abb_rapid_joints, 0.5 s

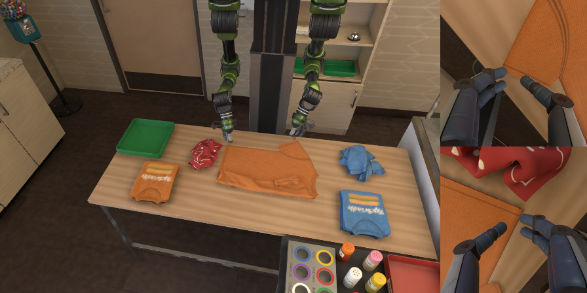R joints -5 -29 131 16 -66 154, 337 -173 60, 0 0 -100, -88 -47 0, 19, tips 0 -19 146, 12 18 147, -12 17 146. L joints 1 -44 139 26 -63 137, 245 180 62, 0 0 -100, 80 -60 0, 20, tips 0 19 146, 12 -18 147, -12 -18 147. Torso joints 650. Base. Camera 1407 96 1190, -66 -19 -73, -22 97 -6
T_ROB_R: MoveAbsJ [-4.5,-28.8,131.4,16.3,-65.9,154.5], vmax, fine, tool0;
T_ROB_R: g_MoveTo 19.4;
T_ROB_R: Set_thumb [0.0,-19.0,145.8];
T_ROB_R: Set_index [11.5,17.8,146.8];
T_ROB_R: Set_middle [-11.5,17.3,146.5];
T_ROB_L: MoveAbsJ [0.7,-44.4,138.7,25.9,-63.1,137.4], vmax, fine, tool0;
T_ROB_L: g_MoveTo 20.3;
T_ROB_L: Set_thumb [0.0,19.2,146.1];
T_ROB_L: Set_index [11.5,-18.2,146.9];
T_ROB_L: Set_middle [-11.5,-18.2,146.7];
Set_torso [649.8];
Set_base [0.0,0.0,0.0];

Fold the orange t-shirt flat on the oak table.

T_ROB_R: MoveAbsJ [-7.0,-29.4,128.8,12.1,-61.6,160.9], vmax, fine, tool0;
T_ROB_R: g_MoveTo 19.2;
T_ROB_R: Set_thumb [0.0,-18.9,145.8];
T_ROB_R: Set_index [11.5,18.2,146.7];
T_ROB_R: Set_middle [-11.5,17.2,146.5];
T_ROB_L: MoveAbsJ [-0.4,-43.8,135.4,25.4,-60.8,137.4], vmax, fine, tool0;
T_ROB_L: g_MoveTo 20.4;
T_ROB_L: Set_thumb [0.0,19.1,146.1];
T_ROB_L: Set_index [11.5,-19.0,147.0];
T_ROB_L: Set_middle [-11.5,-18.1,146.7];
Set_base [0.2,0.0,0.0];
